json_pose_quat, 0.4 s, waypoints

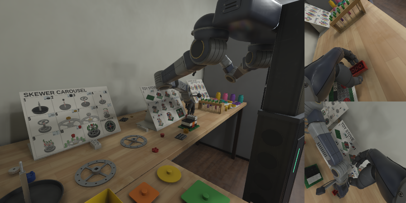R 456 -96 353, 0 0 -100, 68 74 0, 38, tips 15 20 125, 24 73 126, 6 73 126, -10 40 66, -22 39 59. L 487 -174 39, -1 1 -100, -37 93 1, 42, tips 15 -18 125, 24 -75 126, 6 -75 125, -10 -40 66, -21 -39 60. Base. Camera -285 678 373, 83 -52 -21, -53 -85 2
{"right": {"position": [0.456, -0.096, 0.353], "rotation": [0.001, -0.363, -0.932, 0.002], "gripper": 0.038, "thumb": [0.015, 0.020, 0.125], "index": [0.024, 0.073, 0.126], "middle": [0.006, 0.073, 0.126], "ring": [-0.010, 0.040, 0.066], "little": [-0.022, 0.039, 0.059]}, "left": {"position": [0.487, -0.174, 0.039], "rotation": [0.002, 0.187, -0.982, -0.003], "gripper": 0.042, "thumb": [0.015, -0.018, 0.125], "index": [0.024, -0.075, 0.126], "middle": [0.006, -0.075, 0.125], "ring": [-0.010, -0.040, 0.066], "little": [-0.021, -0.039, 0.060]}, "base": [0.000, 0.000, 0.000]}

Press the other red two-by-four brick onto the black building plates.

{"right": {"rotation": [0.000, -0.363, -0.932, 0.002], "ring": [-0.010, 0.041, 0.065], "little": [-0.021, 0.039, 0.058]}, "left": {"position": [0.487, -0.174, 0.021], "middle": [0.006, -0.075, 0.126]}}
